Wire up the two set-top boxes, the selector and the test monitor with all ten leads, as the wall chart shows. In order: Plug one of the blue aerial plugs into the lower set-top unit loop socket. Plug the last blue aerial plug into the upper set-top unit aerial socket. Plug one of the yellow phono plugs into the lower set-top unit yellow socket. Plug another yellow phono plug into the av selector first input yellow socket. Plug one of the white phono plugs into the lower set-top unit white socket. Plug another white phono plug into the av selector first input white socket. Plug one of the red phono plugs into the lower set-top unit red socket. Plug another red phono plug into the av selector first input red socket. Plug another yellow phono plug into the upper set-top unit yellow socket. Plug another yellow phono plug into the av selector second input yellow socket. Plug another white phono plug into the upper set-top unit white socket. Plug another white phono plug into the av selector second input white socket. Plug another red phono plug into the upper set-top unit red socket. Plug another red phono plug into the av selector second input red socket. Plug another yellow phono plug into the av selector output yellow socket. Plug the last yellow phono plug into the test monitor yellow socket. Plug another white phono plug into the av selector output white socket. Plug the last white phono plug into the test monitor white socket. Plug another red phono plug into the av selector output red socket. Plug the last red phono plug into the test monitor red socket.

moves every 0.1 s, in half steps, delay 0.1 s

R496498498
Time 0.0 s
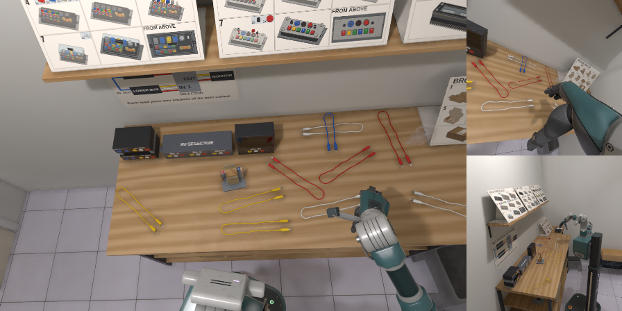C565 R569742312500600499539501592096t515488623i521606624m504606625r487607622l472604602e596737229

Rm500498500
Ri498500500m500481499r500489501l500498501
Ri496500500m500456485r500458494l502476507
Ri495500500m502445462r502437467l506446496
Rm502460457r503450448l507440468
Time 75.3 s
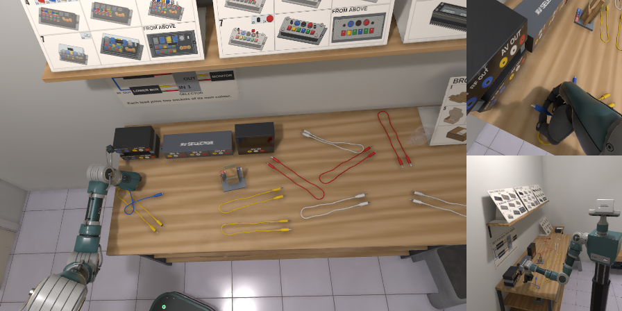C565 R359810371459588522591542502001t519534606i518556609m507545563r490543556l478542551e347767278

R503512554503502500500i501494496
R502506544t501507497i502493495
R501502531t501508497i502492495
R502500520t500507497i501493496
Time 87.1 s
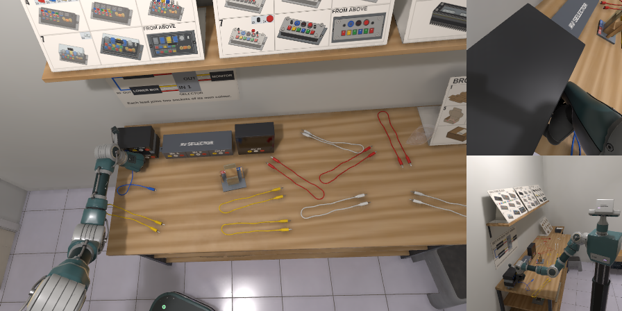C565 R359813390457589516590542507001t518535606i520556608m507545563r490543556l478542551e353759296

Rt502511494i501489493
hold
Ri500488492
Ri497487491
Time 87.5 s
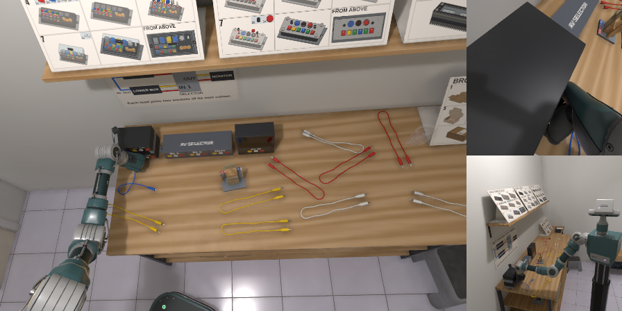C565 R359813391457589516590542506000t517535606i523556609m507545563r490543556l478542551e353759296

R499494501t504517490i499482486l500500501
R500496503t505521487i503480484
R498496507t505522486i504479484
R499496511l501500500
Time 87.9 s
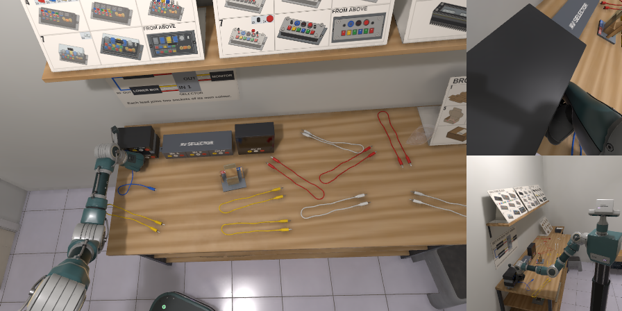C565 R359813391457589516590542507000t517535606i519556609m507545563r490543556l478542551e353759297

R499496514i505479484
R499496517
R499494517
hold
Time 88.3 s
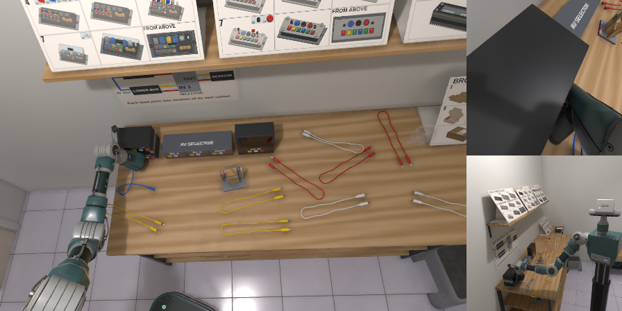C565 R358813392457589516590542506000t515536606i519556609m507545563r490543556l478542551e353758299

Rt505521486
R501494513
hold
hold
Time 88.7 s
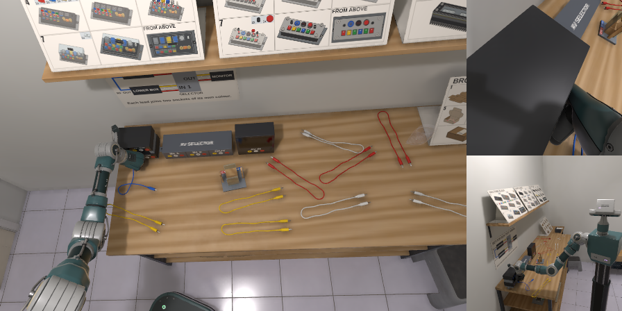C565 R358813392457589516590543507000t514536606i518556609m507545563r490543556l478542551e353757299

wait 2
R501494510
R502494509
R502494511
R502494514
hold
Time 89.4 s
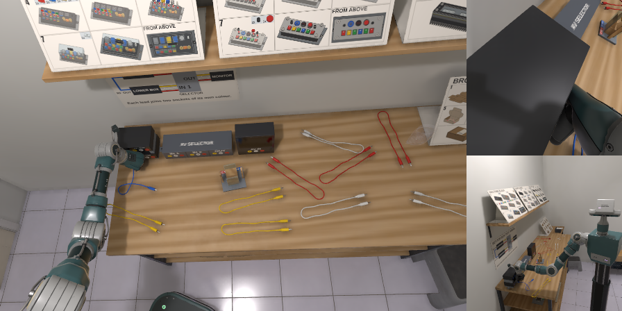C565 R358813392457589516590543507000t514536606i518556609m507545563r490543556l478542551e353757299

R502494517
hold
hold
hold
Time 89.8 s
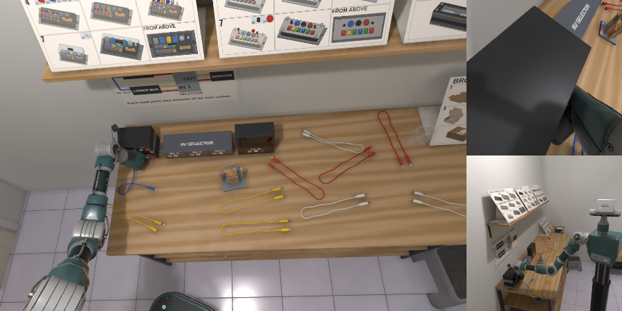C565 R358813393457589516590543507000t512536606i518556609m507545563r490543556l478542551e353757300

hold
R502492511
R501490510
R499490511
R499490514
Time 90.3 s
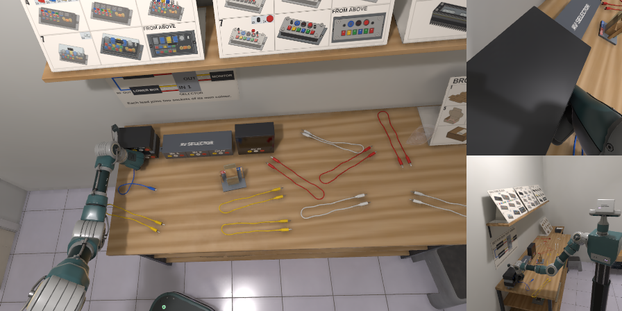C565 R358813393457589516590542506000t512536606i518556609m507545563r490543556l478542551e353757299

R499492514
R499494517
R502496517
hold
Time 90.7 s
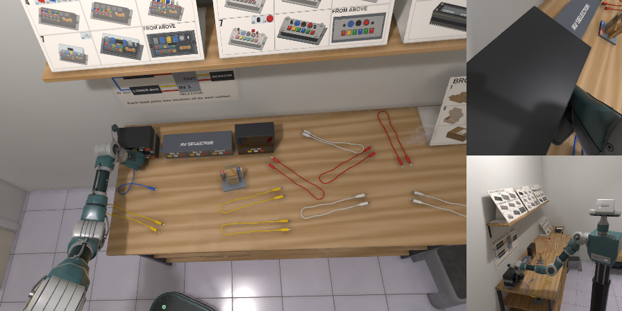C565 R358813393457589516590542506000t512536605i518556609m507545563r490543556l478542551e354757300

R506496516
R506494516
R506490516
R503488516
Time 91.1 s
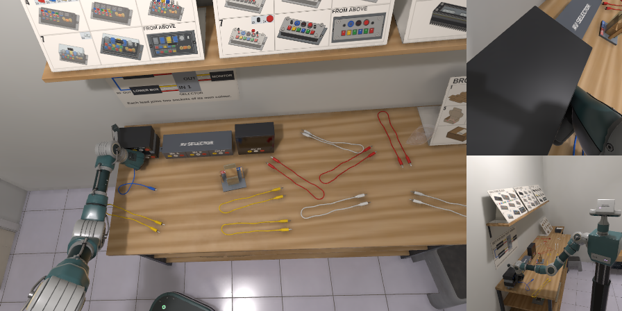C565 R358813393457589516590543507000t511536605i518556609m507545563r490543556l478542551e354757300

R502490514
R501492516
hold
hold
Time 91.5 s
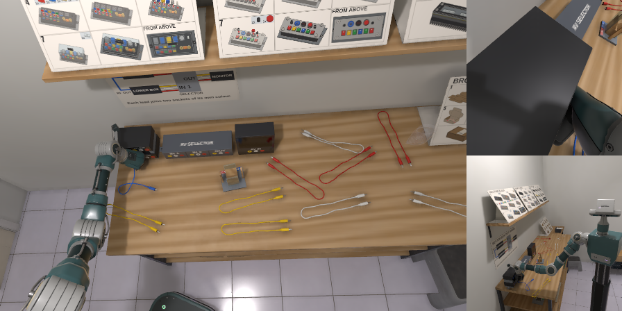C565 R358813393457589516590543506000t511536605i518556609m507545563r490543556l478542551e354757300

R502490514
R502488511
R501488513
R498490515
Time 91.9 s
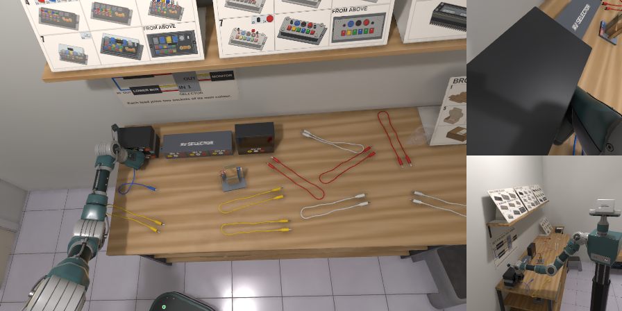C565 R358813393457589516590543506000t511536605i518556609m507545563r490543556l478542551e353757300

R498492515
R499496517
R502498517
R503498519
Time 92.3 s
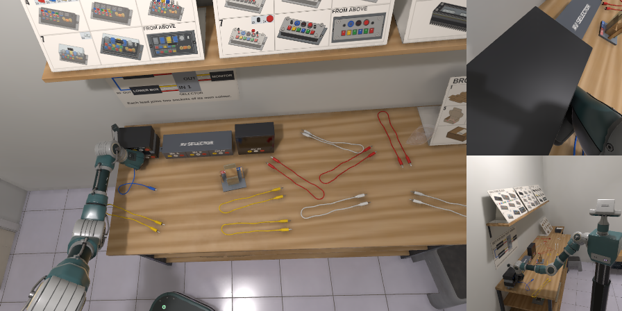C565 R358814393457589516590543506000t511536605i518556609m507545563r490543556l478542551e354756300

R508496517
R508492517
R506490516
R505486517
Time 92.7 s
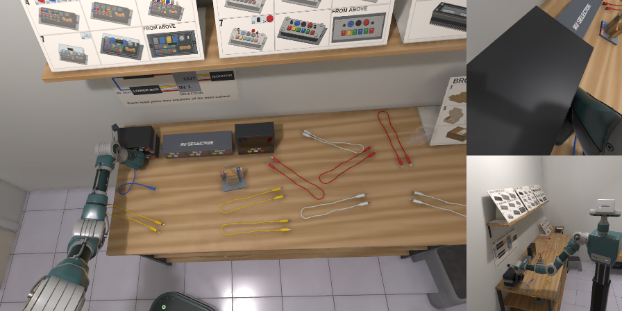C565 R358814393457589516590543507000t511536605i518555609m507545563r490543556l478542551e354757300

R503488516
R502490517
hold
hold
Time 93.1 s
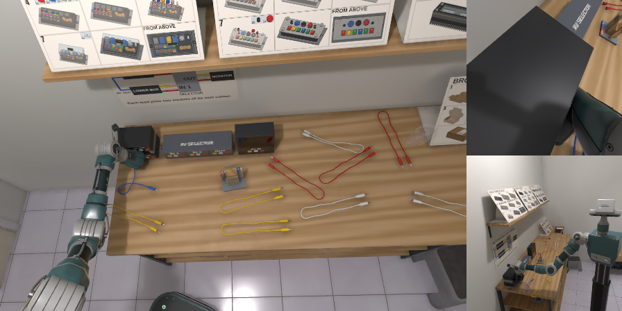C565 R358814393457589516590543506000t511536605i518555609m507545563r490543556l478542551e354756300

R501494501t507516491i504483488
R501498489t502506498i501494497
R502500487t500499500i500501500
Rt499499500
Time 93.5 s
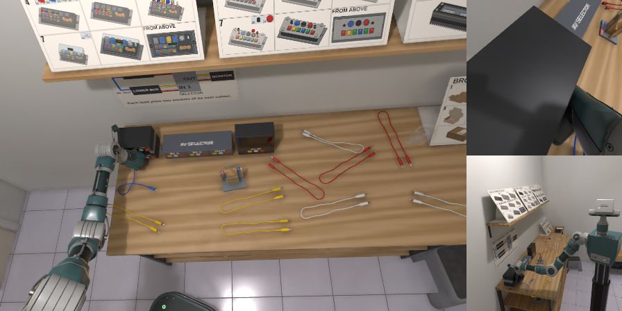C565 R359814393457589517590542507000t511535606i518556609m507545563r490543556l478542551e353758298

R500498492t500498500i500502500
Rt500498499i500502500
Rt501495499i499507499m500500502r500499501l500499501
R502496496t503492501i499509499m500499506r500498504l500500503
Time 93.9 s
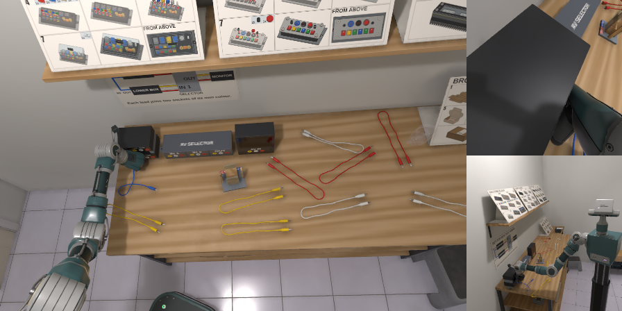C565 R358814392457589517590542507005t511532605i518560609m507545563r490543556l478542551e353759297

R505490493t504496501i499506499l500499504
R508484490t505499501m500500506r500499507
R512472481500502500500m500500506l501497504
R514462468501504501500t502501500r500500504l501498503
